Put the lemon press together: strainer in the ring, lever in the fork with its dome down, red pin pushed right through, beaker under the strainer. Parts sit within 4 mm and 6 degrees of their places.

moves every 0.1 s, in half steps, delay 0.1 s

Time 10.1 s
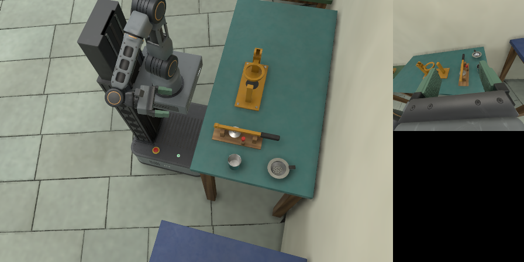C566 R455761391597520489488505401076e438715464

R597560467505522517500
R600564465507524520500
R598564466510526520500
R597564467513526521500
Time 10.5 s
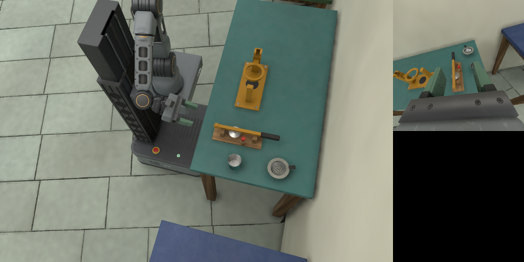C566 R474773385592531476473507404058e437715469

R596564466516528521500
R596564466518530524500
R596562466520530522500
R596562466520532522500
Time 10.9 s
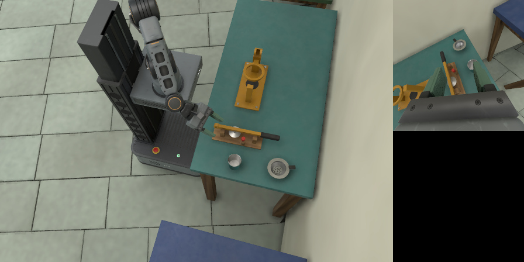C566 R498788376577551462449513415058e434714461

R597564465518536524500
R596562466513538521500
R596562466512538519500
R596562466507540517500
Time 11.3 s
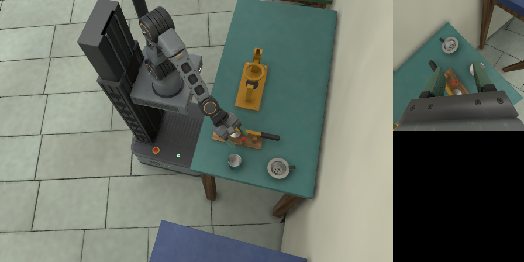C566 R519802369556567451426513434058e446716445

R597558465502540514500
R599556463498540510500
R599556463495540507500
R598556466491536505500
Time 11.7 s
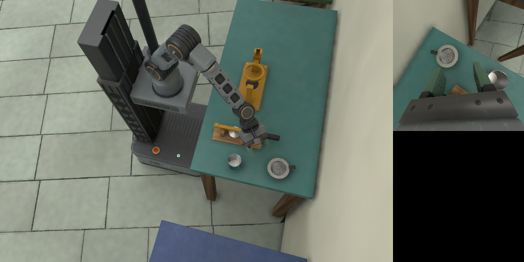C566 R540815361532573439409506459058e468726433

R598556466490532504500
R596556466489528499500
R588552470487526498500
R569540476490522498500
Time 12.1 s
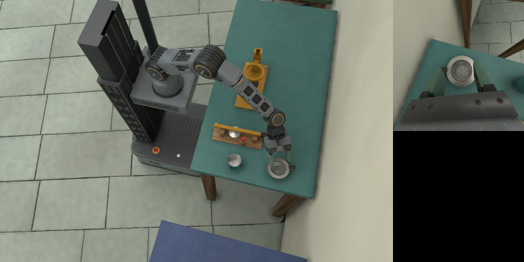C566 R561828354514568429402502482058e490747426

R551528482492518499500
R532518488493514501500
R519512494496512504500
hold
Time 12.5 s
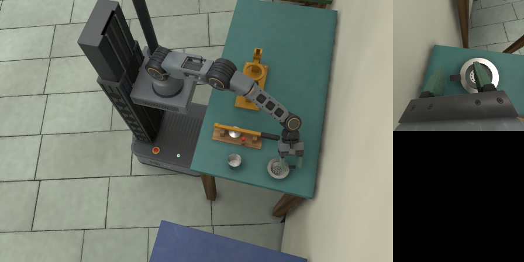C566 R571833351504565424400501496058e500765424

R501502499500502500500
hold
hold
hold
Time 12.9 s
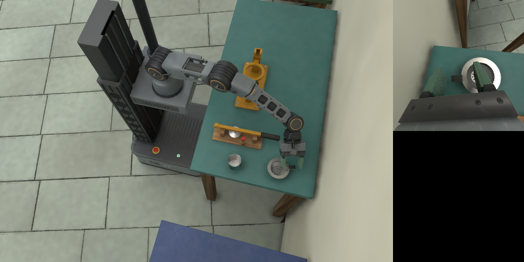C566 R572834350502565424400500498058e502769424

hold
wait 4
R501508499
R504516499
R506526498
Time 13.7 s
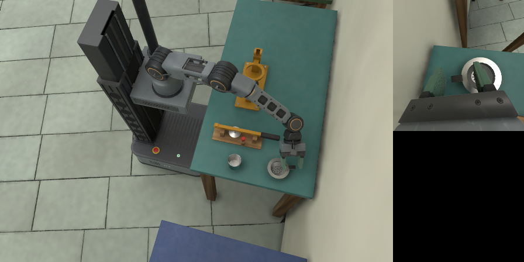C566 R572835350502565424400500498058e502770424

R507528496
R503526497
R500520497
hold
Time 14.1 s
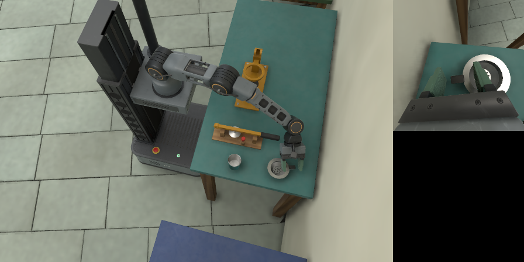C566 R573841350502565424400500498058e503775423

R500502500
hold
hold
R500500500499500501460
R500500500499500501460
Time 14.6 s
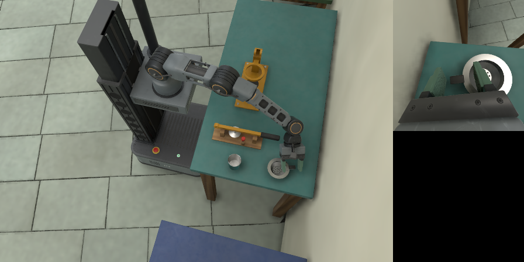C566 R573841349502564423400500498058e503776423

R500500500500500500460
R500500500
R500500500500502500460
R500500500500500500460
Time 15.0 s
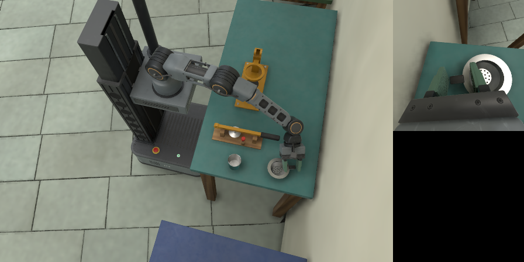C566 R573841349501564423400500498042e503776423

R500500500500500500461
hold
hold
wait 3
R501482501500496500500
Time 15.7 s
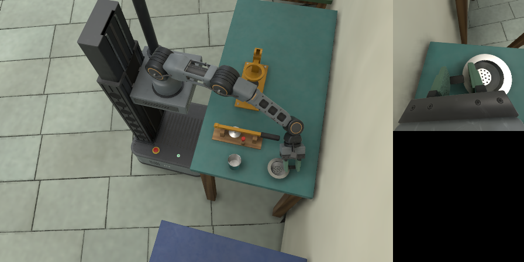C566 R573841349501564423400500499039e503776423

R501460504501492499500
R498428510500486497500
R496408517500478500500
R494404527499468501500
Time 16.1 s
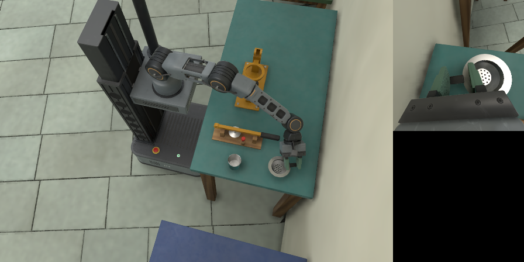C566 R573833351507564423400501492039e501767424

R491412535499458501500
R488424543499452501500
R487430552499450499500
R485440561499448499500
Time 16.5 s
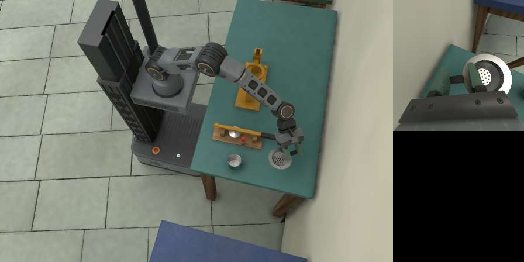C566 R571813358529563428407500462039e490744429

R480448568499446499500
R476458572499446499500
R474466576500448500500
R474474582500448500500
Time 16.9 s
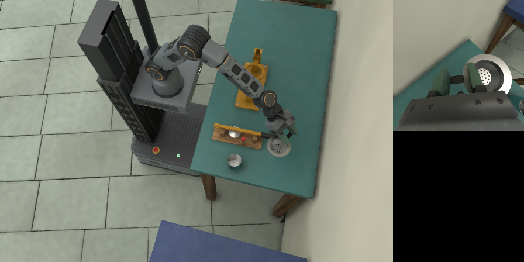C566 R567801373557561445430500428039e475729436

R472480583500446500500
R471486585501446501500
R469492586501448501500
R469498586500448503500
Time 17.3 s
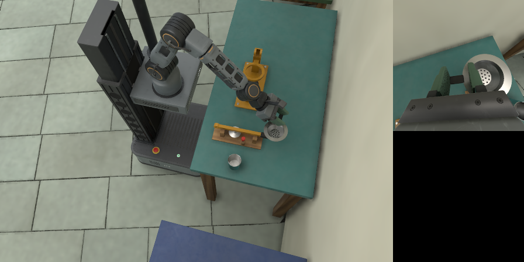C566 R560796392574561472465500406039e462721442

R468498587501446504500
R468500587501446504500
R468502587501446501500
R467502586501446501500
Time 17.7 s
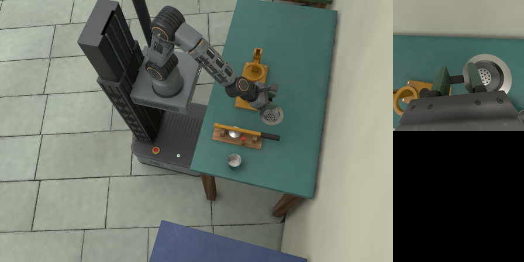C566 R553795411578563503504499400039e454718447

R465502587500446503500
R465504587500446503500
R465504584501448501500
R464506583501448501500
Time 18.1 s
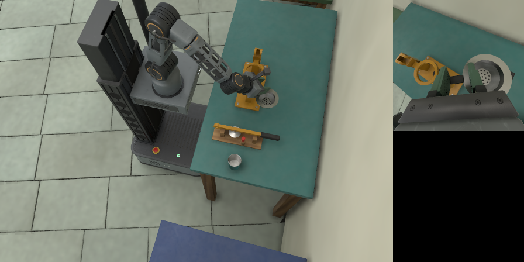C566 R545796431569564533544499410039e450716450

R464508583500446500500
R464510583501446499500
R464512583501448499500
R466516579500450500500
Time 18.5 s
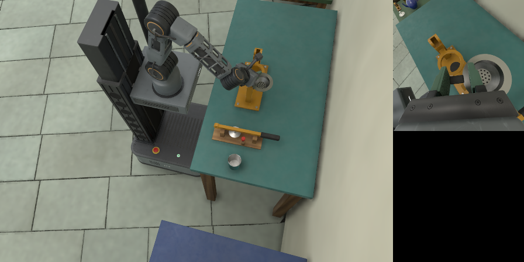C566 R537798447553564555573499431039e450716451

R468520569501454501500
R476520554501464501500
R484518539500474500500
R490512522499482499500
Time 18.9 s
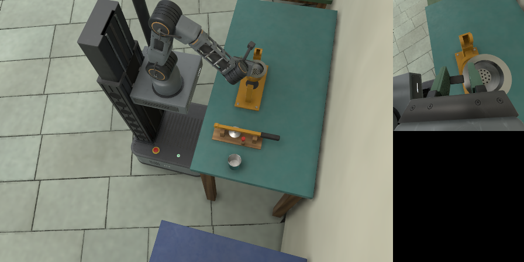C566 R529802464529564571592500462039e454717452

R494508511500488497500
R498502504501494499500
R501500501
hold
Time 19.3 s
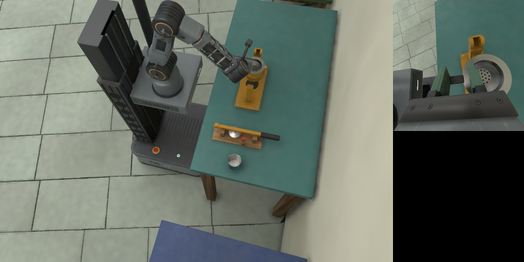C566 R527804469520564574596500474039e456717452

hold
hold
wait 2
R501508504500500497500
R504520510
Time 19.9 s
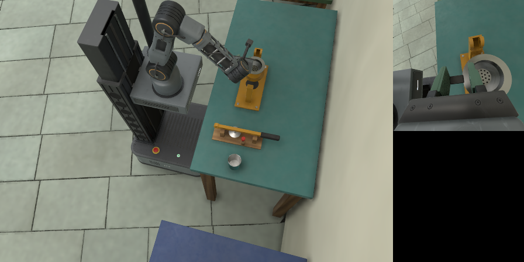C566 R527804469521564574596499474039e456717452

R505538509499500499500
R504548504
R501546501
R499536501
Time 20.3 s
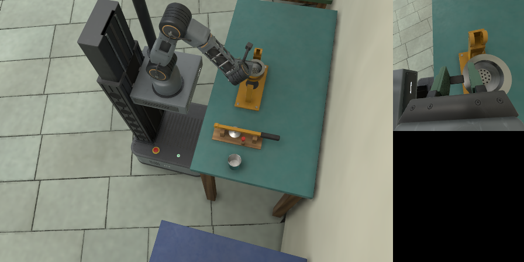C566 R528813471521564574596499474039e461719451

R499526499
R499518499
R500510500
hold
